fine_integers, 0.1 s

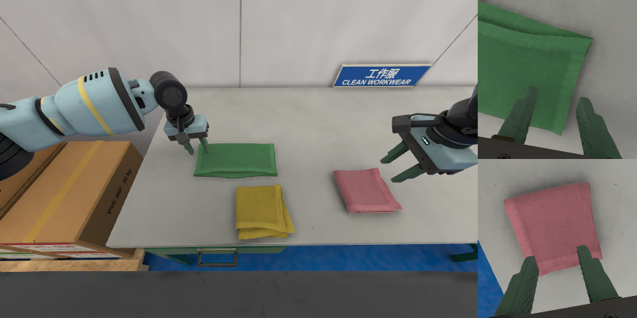R 426 -376 939, 8 0 -100, 100 0 8, 42. L 556 132 861, 0 -14 -99, -1 99 -14, 42. Base. Head 0 52. Camera 202 0 1265, 62 0 -79, 0 -100 0
42623,-37597,93880,21720,21817,882,4221,55571,13229,86086,-196,31311,-2267,4231,0,0,0,-3,9084

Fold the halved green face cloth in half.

42622,-37591,93941,21718,21814,890,4221,55857,13164,84910,-181,31293,-2274,4231,-2,1,-1,4,9084
